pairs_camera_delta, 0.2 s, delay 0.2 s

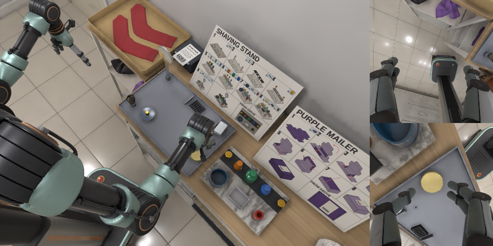R 51 108 1011, 1 42 91, -97 22 -9, 64, tips 0 -41 145, 12 40 146, -12 40 147. L -465 -279 1056, 0 42 91, 88 42 -20, 126, tips 0 75 145, 12 -74 147, -12 -74 147. Base. Camera 1032, 0 -41 -91

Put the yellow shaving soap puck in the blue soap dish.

R: position x=+0 y=+3 z=+3 grip=+1 thumb thumb_x=+0 thumb_y=+0 thumb_z=+0 index index_x=+0 index_y=+0 index_z=+0 middle middle_x=+0 middle_y=+0 middle_z=+0 | L: position x=+0 y=+0 z=+0 | base forward=+0 left=+0 turn_left=+0.0
